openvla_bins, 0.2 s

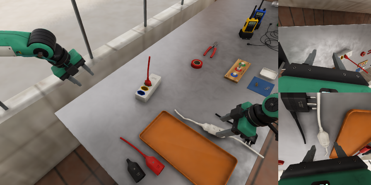R 314 129 616, -37 42 83, -48 68 -55, 64. L -228 -61 680, 35 43 83, 74 -67 4, 57. Camera 622, -4 -65 -76

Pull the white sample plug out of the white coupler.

125 132 136 128 128 128 138 128 128 128 128 128 128 133
